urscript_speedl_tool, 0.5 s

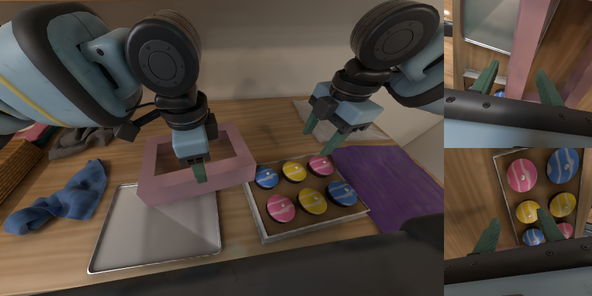R 234 265 249, 2 100 -2, 23 -3 -97, 61. L -49 267 180, 4 100 -3, -22 4 98, 62. Base. Head -8 50. Camera 406, 0 77 64, 100 0 0

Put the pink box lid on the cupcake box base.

speedl(in_tool([-0.131, -0.081, -0.009, -0.04, 0.03, 0.00]), a=5) # right
rq_move(114) # right
speedl(in_tool([0.161, 0.081, -0.010, 0.04, -0.02, -0.02]), a=5) # left
rq_move(111) # left
set_base([0.000, 0.000, 0.000])
set_head([0.00, 0.00])
